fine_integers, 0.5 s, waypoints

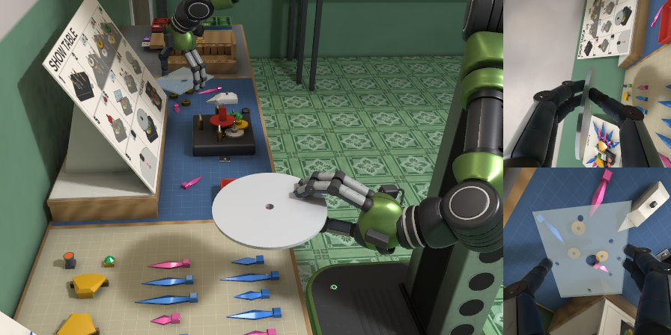R 587 -348 63, 0 0 -100, -76 65 0, 102, tips 0 -60 146, 12 59 147, -12 59 147. L 384 335 177, 88 -45 17, 15 -8 -98, 0, tips 0 9 144, 12 -7 146, -12 -6 145. Base. Camera 528 928 625, -9 -83 -56, -100 9 2
58702,-34822,6292,13133,-28531,15,10242,0,-6027,14551,1151,5916,14669,-1152,5934,14697,38430,33505,17715,-8493,13900,-16575,0,0,868,14385,1152,-721,14563,-1152,-630,14549,0,0,0

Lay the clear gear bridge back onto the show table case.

52540,-26100,12235,17419,-26193,-43,8784,0,-5151,14758,1151,5106,14766,-1152,5224,14792,38374,33520,17752,-8474,13889,-16574,0,0,-1639,12975,1152,1879,13057,-1151,1675,13242,17,-15,0
